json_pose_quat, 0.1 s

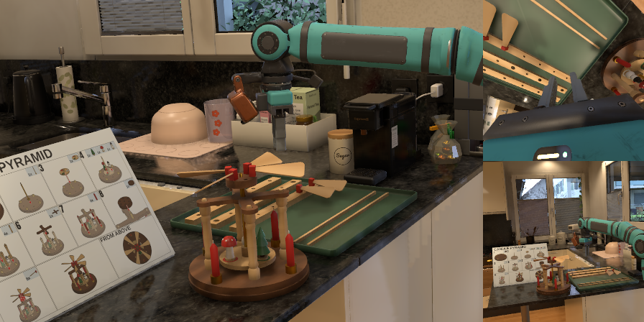R 701 44 1103, 1 1 -100, -53 85 0, 26. Camera 111 1480 1469, 42 -87 -25, -91 -41 -8
{"arm": {"position": [0.701, 0.044, 1.103], "rotation": [0.008, -0.274, 0.962, 0.005], "gripper": 0.026}}

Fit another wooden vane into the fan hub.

{"arm": {"position": [0.711, -0.019, 1.066], "rotation": [0.004, -0.159, 0.987, 0.002]}}
